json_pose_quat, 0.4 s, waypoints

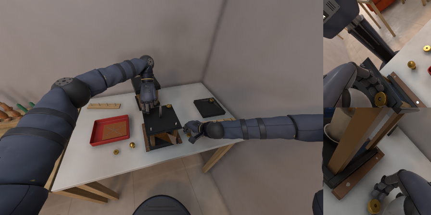R 479 -163 16, 4 -1 -100, 89 46 3, 34, tips 15 22 124, 24 71 125, 6 71 125, -10 40 66, -21 39 59. L 529 77 181, 0 -2 -100, 100 6 0, 24, tips 16 -27 125, 24 -66 125, 6 -65 125, -10 -40 66, -21 -39 60. Base. Head 0 45. Camera 131 0 589, 71 0 -70, 0 -100 0
{"right": {"position": [0.479, -0.163, 0.016], "rotation": [0.020, 0.521, 0.853, 0.007], "gripper": 0.034, "thumb": [0.015, 0.022, 0.124], "index": [0.024, 0.071, 0.125], "middle": [0.006, 0.071, 0.125], "ring": [-0.010, 0.040, 0.066], "little": [-0.021, 0.039, 0.059]}, "left": {"position": [0.529, 0.077, 0.181], "rotation": [0.006, 0.686, 0.727, -0.007], "gripper": 0.024, "thumb": [0.016, -0.027, 0.125], "index": [0.024, -0.066, 0.125], "middle": [0.006, -0.065, 0.125], "ring": [-0.010, -0.040, 0.066], "little": [-0.021, -0.039, 0.060]}, "base": [0.000, 0.000, 0.000], "head": [0.001, 0.782]}

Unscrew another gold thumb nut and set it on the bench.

{"right": {"position": [0.478, -0.164, 0.013], "gripper": 0.035, "thumb": [0.015, 0.021, 0.125], "index": [0.024, 0.072, 0.125], "middle": [0.006, 0.070, 0.125]}, "left": {"position": [0.531, 0.078, 0.181], "rotation": [0.000, 0.701, 0.713, 0.000], "gripper": 0.002, "thumb": [0.019, -0.063, 0.109], "index": [0.022, -0.050, 0.119], "middle": [0.005, -0.050, 0.118], "ring": [-0.010, -0.040, 0.063], "little": [-0.021, -0.039, 0.057]}, "head": [0.002, 0.783]}
